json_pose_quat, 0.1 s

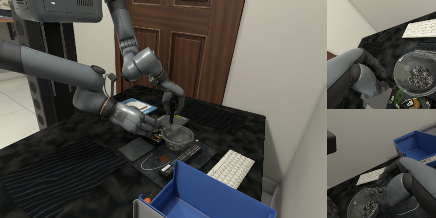R 545 -20 635, 30 81 -50, 94 -35 1, 8, tips 17 29 123, 25 64 125, 6 44 75, -13 40 67. L 524 124 617, -2 2 -100, -63 -78 0, 8, tips 16 -34 123, 24 -58 124, 6 -58 124, -14 -43 56. Base. Camera 883 -468 960, -50 74 -44, 81 59 7
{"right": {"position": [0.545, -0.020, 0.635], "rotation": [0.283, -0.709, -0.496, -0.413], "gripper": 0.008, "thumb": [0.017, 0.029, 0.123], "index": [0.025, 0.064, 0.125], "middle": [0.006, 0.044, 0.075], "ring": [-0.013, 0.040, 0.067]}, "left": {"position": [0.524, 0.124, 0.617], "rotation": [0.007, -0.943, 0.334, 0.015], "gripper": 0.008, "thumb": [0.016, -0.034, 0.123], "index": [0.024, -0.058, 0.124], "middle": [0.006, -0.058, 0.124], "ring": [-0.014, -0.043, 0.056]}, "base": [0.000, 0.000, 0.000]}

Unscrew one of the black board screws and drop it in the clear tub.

{"right": {"position": [0.545, -0.019, 0.634], "middle": [0.006, 0.044, 0.074], "ring": [-0.013, 0.040, 0.066]}, "left": {"position": [0.525, 0.124, 0.621], "rotation": [0.009, -0.978, 0.208, 0.021], "gripper": 0.000, "thumb": [0.022, -0.071, 0.105], "index": [0.023, -0.038, 0.115], "middle": [0.006, -0.040, 0.113], "ring": [-0.013, -0.042, 0.057]}}
